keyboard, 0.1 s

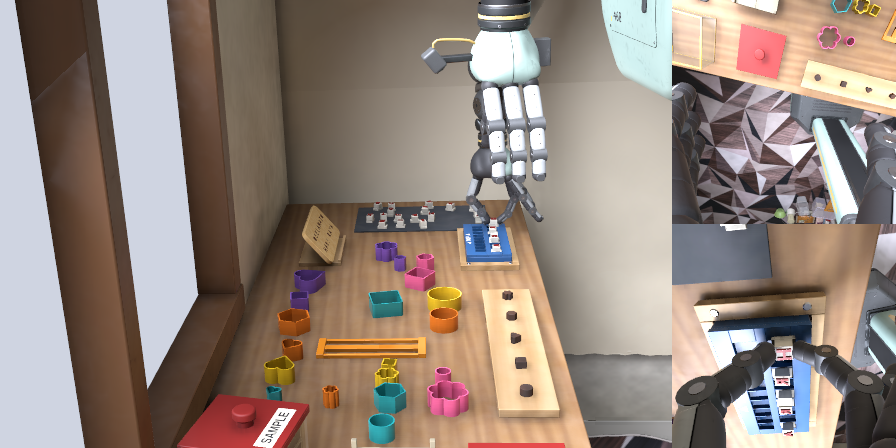R 293 678 1917, 0 99 -11, 100 -1 -8, 10, tips 0 -15 144, 23 87 140, 0 13 146, -23 90 139. L 184 317 1127, 0 100 0, -8 0 100, 126, tips 0 76 145, 23 -74 147, 0 -74 147, -23 -74 147. Base. Camera 726, -2 33 94, 100 5 0

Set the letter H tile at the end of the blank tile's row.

R> a1 f1 s1 i1 x10 thumb 0 -1 0 middle 0 3 1 ring 0 -2 1
